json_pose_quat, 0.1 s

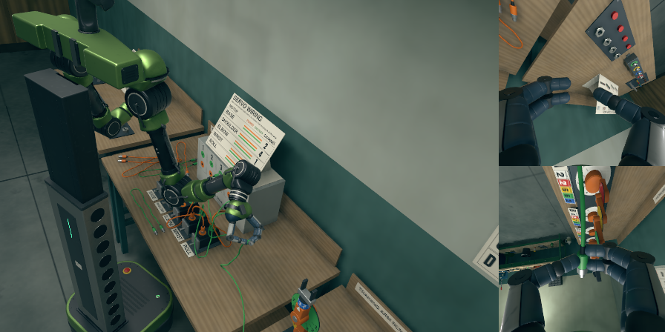R 29 -739 439, -24 -67 -70, 92 -39 6, 6, tips 0 -11 125, 12 12 130, -12 12 130. L 572 420 344, 33 42 -85, -37 88 29, 30, tips 0 24 129, 12 -23 131, -12 -23 131. Base. Camera -696 -1148 1359, 69 43 -59, 59 -80 11
{"right": {"position": [0.029, -0.739, 0.439], "rotation": [0.235, 0.774, 0.500, -0.309], "gripper": 0.006, "thumb": [0.000, -0.011, 0.125], "index": [0.012, 0.012, 0.130], "middle": [-0.012, 0.012, 0.130]}, "left": {"position": [0.572, 0.420, 0.344], "rotation": [0.202, -0.153, 0.949, 0.186], "gripper": 0.030, "thumb": [0.000, 0.024, 0.129], "index": [0.012, -0.023, 0.131], "middle": [-0.012, -0.023, 0.131]}, "base": [0.000, 0.000, 0.000]}

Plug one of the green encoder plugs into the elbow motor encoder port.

{"right": {"position": [0.026, -0.738, 0.520], "rotation": [0.169, 0.689, 0.606, -0.360], "gripper": 0.000, "thumb": [0.000, 0.005, 0.115], "index": [0.012, -0.004, 0.120], "middle": [-0.012, -0.004, 0.120]}}
